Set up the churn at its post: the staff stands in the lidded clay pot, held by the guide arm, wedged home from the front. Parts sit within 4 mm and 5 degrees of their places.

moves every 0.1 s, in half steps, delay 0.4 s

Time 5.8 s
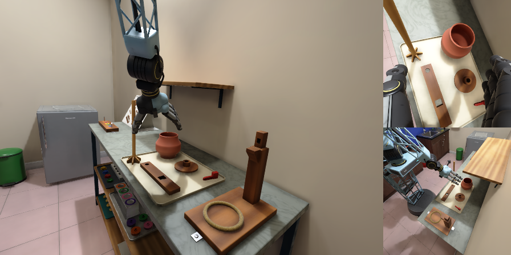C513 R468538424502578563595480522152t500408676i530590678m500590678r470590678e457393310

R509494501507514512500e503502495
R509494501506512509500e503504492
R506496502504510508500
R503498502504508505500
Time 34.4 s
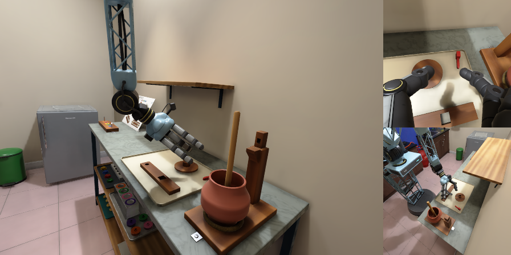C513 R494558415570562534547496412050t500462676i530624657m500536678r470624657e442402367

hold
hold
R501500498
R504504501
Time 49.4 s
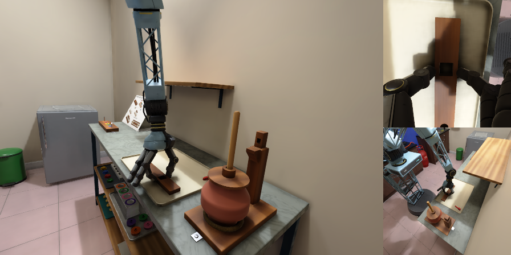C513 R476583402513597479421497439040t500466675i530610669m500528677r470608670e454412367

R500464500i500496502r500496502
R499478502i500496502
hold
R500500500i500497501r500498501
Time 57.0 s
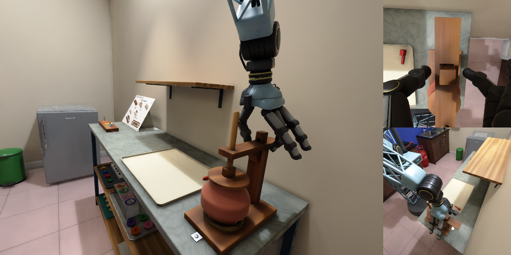C513 R556532372520597510559496419063t500456675i530619662m500542678r470619661e473410291

R502436501t500511500m500489500
R499458502t500511500m500489500r500501500
R500478500t500502500m500497500
Rt500508498i500496504m500487496r500496503
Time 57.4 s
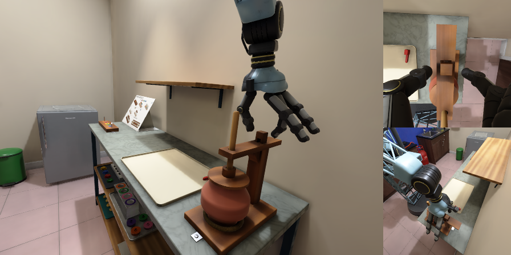C513 R557518372520597510559496419052t500461676i530624657m500536678r470624657e469405289

Rt500501500i500501500m500498500r500499501
Rt500504501m500498501
Rt500500501i500501499m500501501
Rt500508498i500498502m500488496r500497503
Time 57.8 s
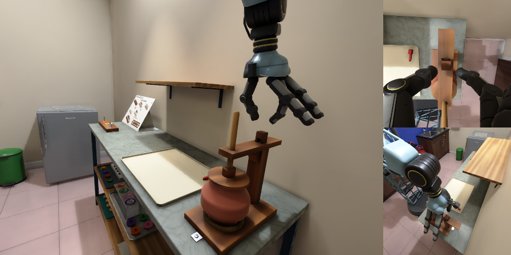C513 R556512372520597510559496419034t500469675i530624657m500526677r470624657e467403289

R497496498t500501500i500501499m500500501r500499500
R485480487t500503500i500501499m500497500
R466458475t500499501i500502498m500506502r500502498e458462484
R451436462i500503498m500504501e438446474
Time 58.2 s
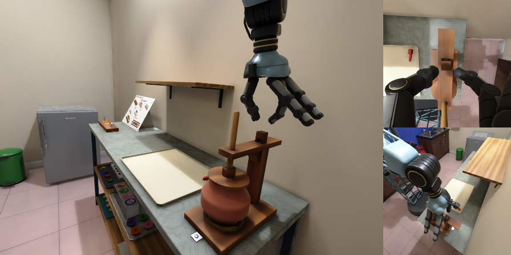C513 R557513372520597510559496419029t500471676i530623658m500524677r470625657e467403289

R442426458i500503497e427440469
R439424454i500502498e420442468
R441426455
R449436461
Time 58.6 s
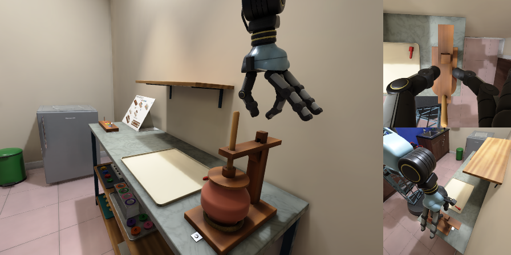C513 R552507369520597510559496419024t500474675i530622659m500522677r470624657e463400287

R461450471
R478474483
hold
hold
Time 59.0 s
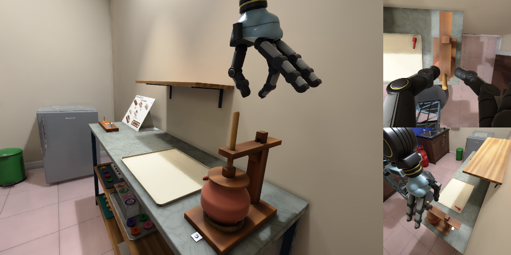C513 R541492360521597511559496419027t500474676i530625657m500524678r470625657e447388281

hold
hold
hold
hold
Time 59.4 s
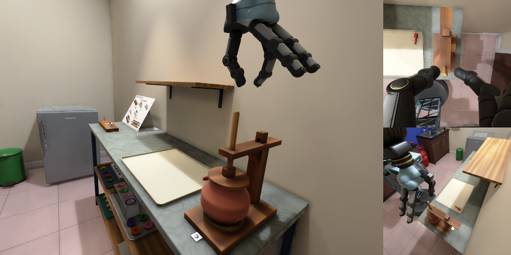C513 R536488357520597510559496419027t500474676i530625657m500524678r470625657e439383278

R502502501498498499500
R506504502498494496500
R508508503496492492500
R511510502495490489500e495494511
R512512503493486488500e494492515
R514512505493482486500e494492515
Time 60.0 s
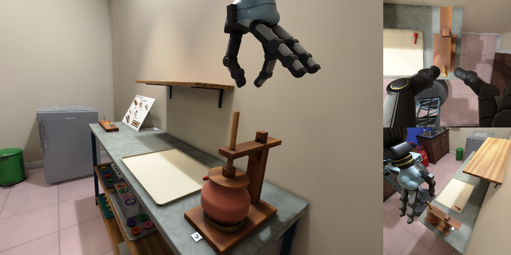C513 R537488357520597510560496420027t500474676i530625657m500524678r470625657e440384278

R517514504492478483500e494494515
R516514508491476482500e493492517
R517514511489472480500e494492520
R519514515489468478500e493492522
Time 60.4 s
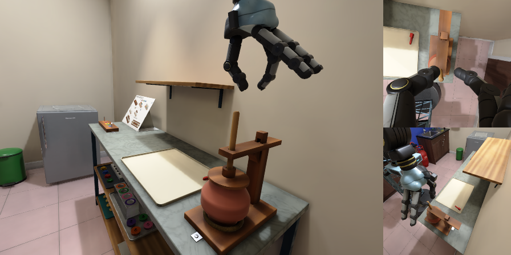C513 R539490358526596508566488426027t500474676i530625657m500524678r470625657e440383280

R516516518487464477500e491490523
R511514522486460474500e490490525
R508514527485458475500e488488525
R503516531485454475500e486490527
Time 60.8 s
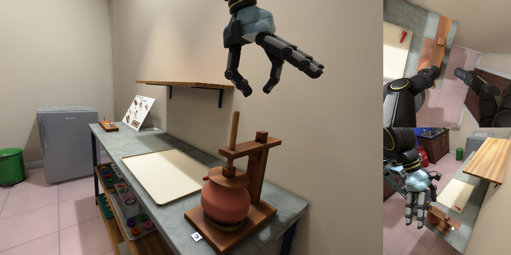C513 R543493359537593508576475440027t500474676i530625657m500524678r470625657e439382284

R498516535484450474500e485488529
R493514539484446474500e484488528
R487514540484444474500e483486529
R485514533484444477500e481486528
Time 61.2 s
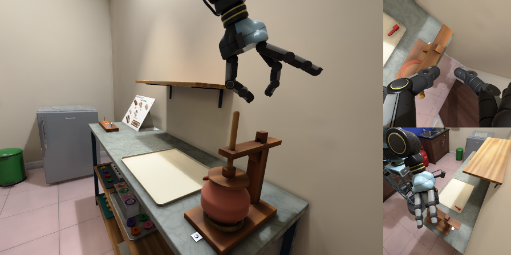C513 R546496364549586511584457466027t500474676i530625657m500524678r470625657e438380288

R487510523486446478500e479486524
R496502507489452478500e477488520
R504496491492456480500e476488518
R509488487494460481500e476488518
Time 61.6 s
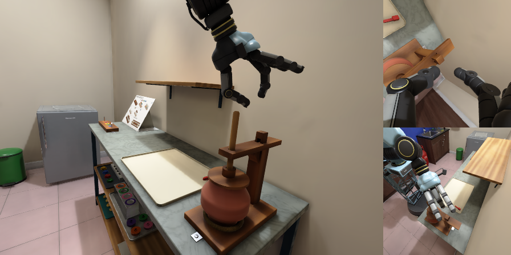C513 R545499372558579521580440505027t500474676i530625657m500524678r470625657e435378294

R505482496494460484500e479488517
R494482513493456486500e481490521
R483482525492454487500e483492522
R475488534490456490500e488494521
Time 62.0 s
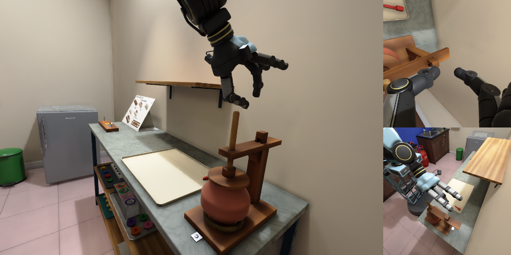C513 R544499373559573534564431535027t500474676i530625657m500524678r470625657e430375298

R466492532488456492500e488494521
R458498530488456497500e488494521
R451502522487456498500e488496521
R449506514484456502500e488496521
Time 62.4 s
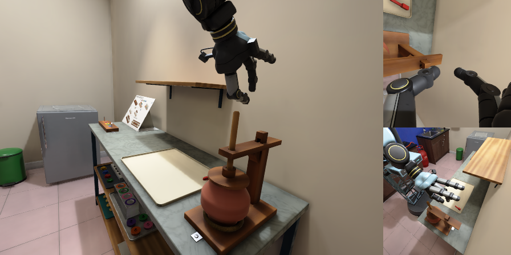C513 R541495378553570549541429557027t500474676i530625657m500524678r470625657e426373303

R448508506483458503500e487496520
R447510496482460505500e487496520
R446512487479462505500e486496517
R445512477478462507500e486494517
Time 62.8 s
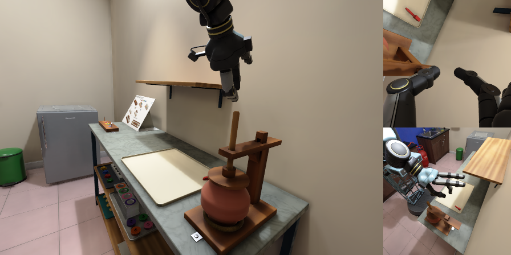C513 R532495383538574556519435573027t500474676i530625657m500524678r470625657e423372307

R447512471477464509500e487496515
R450510463477468509500e487496515
R453510459474470509500e487496513
R455508452474472509500e489496512
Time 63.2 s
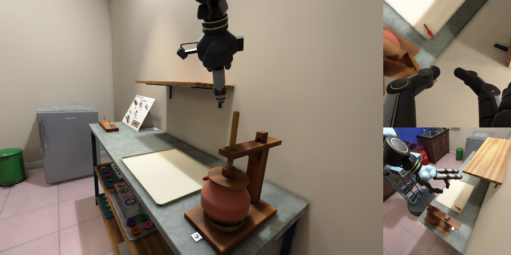C513 R522498381523581554501444583027t500474676i530625657m500524678r470625657e421371310

R460506449474474509500e489496512
R464502446476476510500e489496512
R467500446476480510500
R469498445474482509500
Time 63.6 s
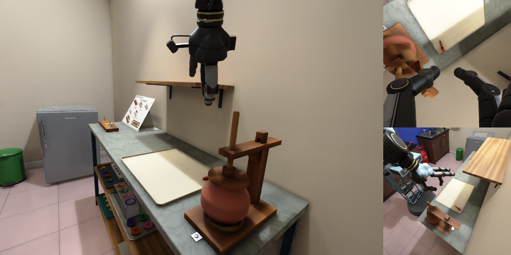C513 R510500372505591542483460590027t500474676i530625657m500524678r470625657e417370313

R474496446476484508500
R479494449477486509500
R482492452480488508500e495500511
R484492455481488506500
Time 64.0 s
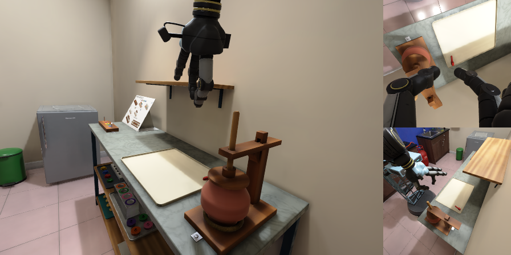C513 R503501362496596528472471592027t500474676i530625657m500524678r470625657e415369314

R484492460482490505500
R488492465484492506500
R493492468487494505500
R494494474489496505500
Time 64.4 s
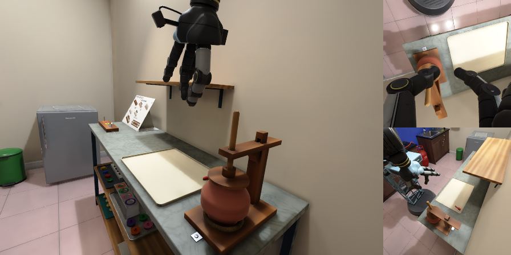C513 R499499351488598513464483592027t500474676i530625657m500524678r470625657e413369315

R495494479491496503500
R495494487
R497496493496498499500
R499498497497500501500
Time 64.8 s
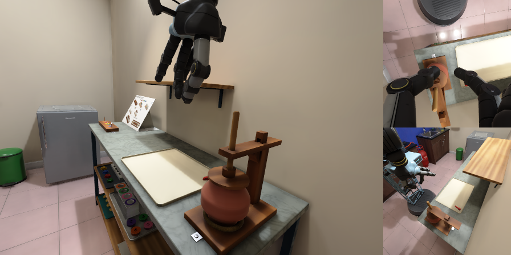C513 R496498344485599503459491591027t500474676i530625657m500524678r470625657e412368316

hold
hold
hold
R498500499
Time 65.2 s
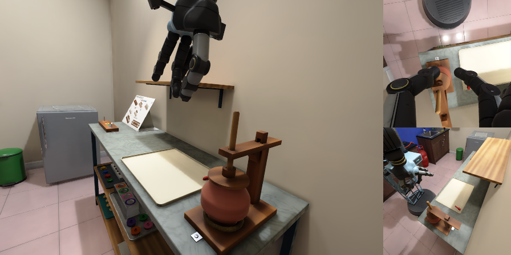C513 R495497341484599498458495591027t500474676i530625657m500524678r470625657e411368316

hold
R501502503
R505518521
R511538544
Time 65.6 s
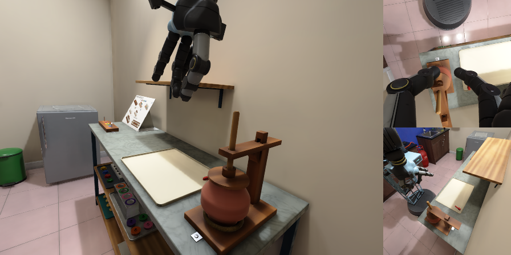C513 R495497341483599498458495591027t500474676i530625657m500524678r470625657e412368316

R521560565e552524540
R528570577
R529574582
R531574582
R535576580
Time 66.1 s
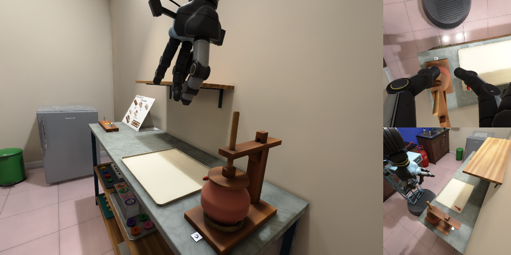C513 R496500345483599498458495591027t500474676i530625657m500524678r470625657e415370318

R535576580
R537576581
R538574579
R540574576
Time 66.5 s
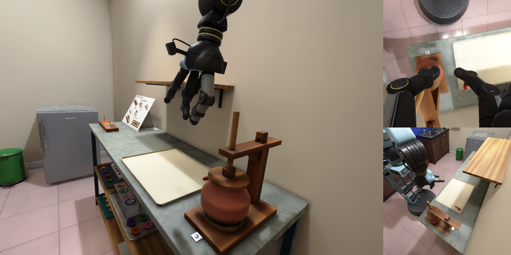C513 R503517363483598498458495591027t500474676i530625657m500524678r470625657e432379331

R542576577
R542576577
R545574576
R546574575
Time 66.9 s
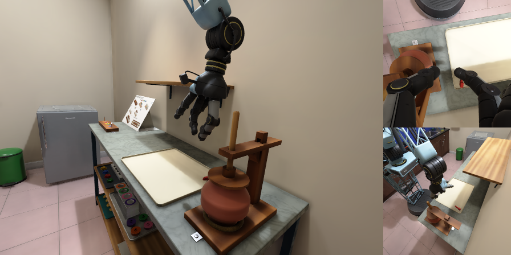C513 R510530377483598498458495591027t500474676i530625657m500524678r470625657e443387339

R547574573
R549574574
R550572573e541586554
R546562560
